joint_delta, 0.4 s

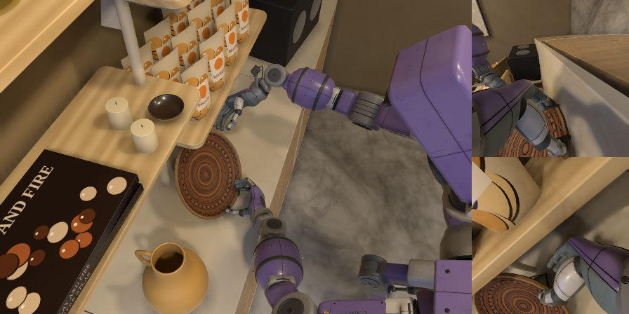R joints 83 38 -21 53 -96 61 -138, 708 -292 165, 16 90 -39, 81 -35 -47, 44, tips 15 18 124, 21 77 125, 4 77 125, -12 76 122. L joints 93 13 -99 74 -34 -21 34, 614 -129 28, 86 -13 -49, 11 99 -7, 71, tips 15 -3 125, 21 -89 125, 4 -88 125, -12 -89 122. Torso joints 237. Camera 405 479 1074, 20 -58 -79, -95 -32 0

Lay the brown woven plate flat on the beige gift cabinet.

R481475484527480461527489t500505500i500494500m500495500r500494500 L500500500500500501500484t500497500i500506500m500503500r500506500
